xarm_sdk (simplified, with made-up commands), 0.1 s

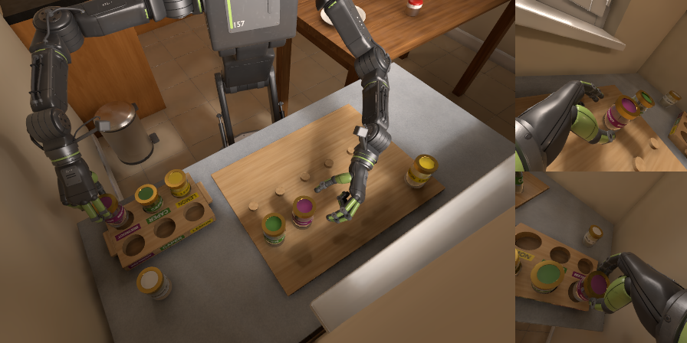R 543 -498 988, 0 0 -100, 99 15 0, 52, tips 15 13 124, 24 81 125, 6 79 125, -10 43 56, -22 41 51. L 647 62 927, 6 -87 -49, -100 -6 0, 72, tips 15 -3 124, 24 -90 125, 7 -91 125, -10 -40 66, -22 -39 60. Base. Camera 979 -170 1650, -55 9 -83, 22 97 -4
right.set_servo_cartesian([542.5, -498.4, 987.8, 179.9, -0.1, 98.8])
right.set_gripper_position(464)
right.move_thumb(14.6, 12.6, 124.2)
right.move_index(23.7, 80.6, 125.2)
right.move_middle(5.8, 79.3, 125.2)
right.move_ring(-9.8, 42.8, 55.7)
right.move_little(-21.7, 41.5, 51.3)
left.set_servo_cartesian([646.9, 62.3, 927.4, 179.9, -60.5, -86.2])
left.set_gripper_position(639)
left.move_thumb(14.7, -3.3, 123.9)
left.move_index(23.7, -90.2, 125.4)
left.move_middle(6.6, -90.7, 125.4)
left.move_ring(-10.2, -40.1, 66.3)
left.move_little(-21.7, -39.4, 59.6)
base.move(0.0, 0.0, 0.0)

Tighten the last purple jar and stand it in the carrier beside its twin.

right.set_servo_cartesian([542.4, -495.9, 989.1, 179.9, -0.1, 98.8])
right.set_gripper_position(328)
right.move_thumb(15.3, 29.8, 122.2)
right.move_index(23.0, 73.0, 124.4)
right.move_middle(5.8, 70.9, 123.4)
right.move_ring(-9.9, 42.3, 55.9)
right.move_little(-21.4, 41.5, 51.4)
left.set_servo_cartesian([647.0, 63.1, 928.1, 179.9, -60.5, -86.3])
left.set_gripper_position(638)
left.move_thumb(14.7, -3.6, 123.9)
left.move_index(23.6, -90.1, 125.4)
left.move_middle(6.7, -91.5, 124.9)
left.move_ring(-10.4, -39.9, 66.1)
left.move_little(-21.2, -39.2, 59.0)
